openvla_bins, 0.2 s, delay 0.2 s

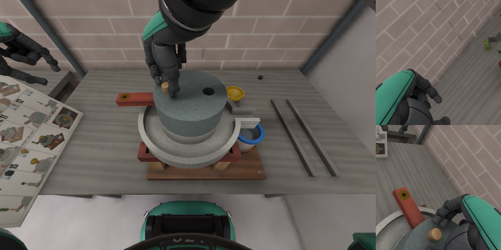R -45 -83 260, -2 57 82, -51 -71 48, 37, tips 15 20 124, 23 73 125, 6 73 125, -10 41 66, -21 40 59. L -330 -121 293, 11 35 93, -41 87 -28, 13, tips 15 -27 124, 15 -68 125, 7 -43 74, -10 -40 66, -22 -39 59. Base. Head 0 42. Camera 466, 0 -56 -83

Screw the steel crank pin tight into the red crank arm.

128 121 117 128 128 128 98 128 128 128 128 128 128 128 128 128 128 128 128 128 128 128 128 128 128 128 128 128 36 128 128 128 128 128 128 128 128 128 128 128 128 128 128 128 128 128 128 128 128
